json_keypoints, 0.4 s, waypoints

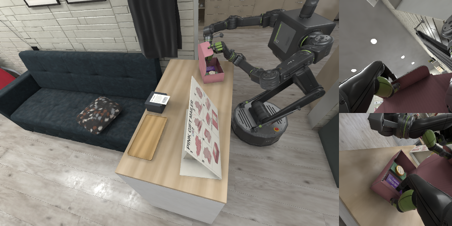R 556 -118 45, 16 0 -99, 3 100 1, 0, tips 15 36 124, 17 54 125, 7 45 62, -10 42 56, -22 42 51. L 581 -3 212, 99 -15 -4, -4 -2 -100, 0, tips 15 -42 123, 16 -54 125, 6 -45 62, -11 -43 56, -22 -42 51. Base. Camera 852 985 761, 5 -65 -75, -99 7 -13
{"right": {"points": [537.2, -118.1, 163.1, 555.9, -127.6, 44.5, 556.5, -107.6, 44.7], "thumb": [14.6, 36.2, 124.0], "index": [16.7, 54.3, 125.0], "middle": [6.6, 45.2, 62.4], "ring": [-10.4, 42.4, 55.9], "little": [-21.9, 41.7, 50.7]}, "left": {"points": [462.0, 14.4, 216.3, 580.2, -3.5, 201.9, 580.9, -3.2, 221.9], "thumb": [14.9, -42.1, 122.9], "index": [16.3, -54.0, 125.3], "middle": [6.4, -44.9, 62.3], "ring": [-10.5, -42.6, 55.9], "little": [-22.0, -41.5, 51.1]}, "base": [0.0, 0.0, 0.000]}

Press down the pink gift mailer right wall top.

{"right": {"points": [538.2, -118.2, 153.1, 555.4, -128.4, 34.4, 556.0, -108.4, 34.4], "thumb": [16.9, 58.6, 114.6], "index": [20.1, 33.5, 115.0], "middle": [6.6, 45.2, 62.3], "ring": [-9.7, 41.8, 56.2], "little": [-21.4, 41.3, 51.1]}, "left": {"points": [467.4, 13.1, 205.2, 585.1, -4.0, 186.4, 586.7, -3.9, 206.3], "thumb": [18.3, -61.1, 114.6], "index": [20.3, -33.9, 116.4], "middle": [6.3, -44.9, 62.1], "ring": [-10.8, -42.7, 55.6], "little": [-21.5, -41.5, 51.1]}, "base": [0.0, -0.1, 0.000]}
